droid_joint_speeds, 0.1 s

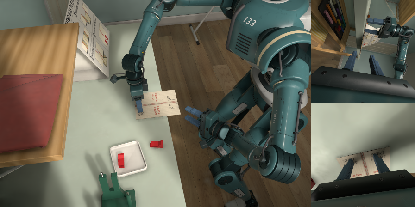R joints 97 0 -125 66 -65 63 -123, 504 4 16, -5 0 -100, 0 -100 0, 60. L joints 43 60 -114 121 -95 -48 -138, 315 90 13, 66 -75 -5, 1 -6 100, 38. Torso joints 358. Base. Camera 505 904 869, -5 -72 -69, -99 12 -4

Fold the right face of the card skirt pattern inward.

[0.00, 0.00, 0.00, 0.00, 0.00, 0.00, 0.00, 0.46, 0.21, 0.54, -0.09, 0.47, -0.09, 0.47, -0.12, 0.65, 0.000, 0.000, 0.000, 0.00]
